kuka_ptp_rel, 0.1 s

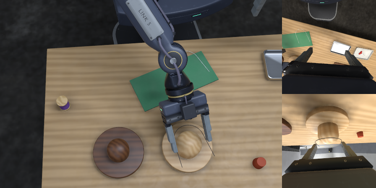R joints -4 35 9 92 -92 20 75, 678 -147 929, 80 7 -59, -8 100 0, 83. L joints -31 16 -5 77 -17 96 25, 424 135 1076, 0 0 -100, 0 100 0, 110. Torso joints 396. Camera 836 -328 1716, -37 10 -92, 23 97 1

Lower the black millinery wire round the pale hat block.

R: PTP_REL {A1 0.34, A2 1.07, A3 -0.15, A4 0.43, A5 -4.77, A6 -0.11, A7 4.65}
R: GRIP(82.1)
